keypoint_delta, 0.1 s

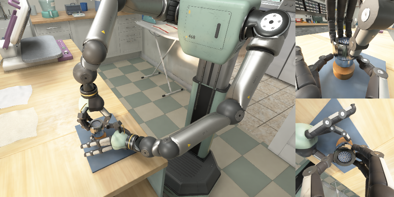R -204 516 533, 0 100 1, -100 0 6, 54, tips 0 -36 145, 23 27 147, 0 35 147, -23 26 147. L -197 561 530, -90 11 41, 42 1 91, 59, tips 0 40 145, 23 -103 129, 0 -37 146, -23 -103 129. Base. Camera 619, 1 59 81, 100 -1 0

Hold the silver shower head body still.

R500500499485500502515500500t500519496i500488497m500490499r500490498 L500500500498500496502500504t500500500i500500499m500500500r500500500 B500500500
